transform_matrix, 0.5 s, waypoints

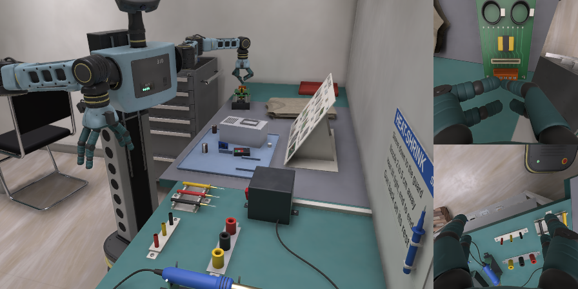R 378 -424 220, 0 0 -100, 0 100 0, 112, tips 19 -66 131, 19 66 131, -19 66 131, -19 -66 131. L 49 751 121, 0 0 -100, -87 -49 0, 0, tips 2 -1 131, 19 -14 108, -19 -12 106, -19 13 108. Base. Camera 1098 -873 602, -55 72 -42, 80 60 -2
right matrix: -1.000 0.000 -0.001 0.378 0.000 1.000 0.001 -0.424 0.001 0.001 -1.000 0.220; gripper: 0.112; thumb: 0.019 -0.066 0.131; index: 0.019 0.066 0.131; middle: -0.019 0.066 0.131; ring: -0.019 -0.066 0.131
left matrix: 0.491 -0.871 -0.002 0.049 -0.871 -0.491 -0.002 0.751 0.001 0.002 -1.000 0.121; gripper: 0.000; thumb: 0.002 -0.001 0.131; index: 0.019 -0.014 0.108; middle: -0.019 -0.012 0.106; ring: -0.019 0.013 0.108
base: 0.000 0.000 0.000

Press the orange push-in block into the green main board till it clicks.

right matrix: -1.000 0.000 -0.001 0.379 0.000 1.000 -0.002 -0.424 0.001 -0.002 -1.000 0.219
left matrix: 0.492 -0.844 -0.212 0.054 -0.871 -0.477 -0.120 0.754 0.000 0.244 -0.970 0.111; thumb: 0.001 0.000 0.132; index: 0.019 -0.014 0.107; middle: -0.019 -0.012 0.105; ring: -0.019 0.013 0.106
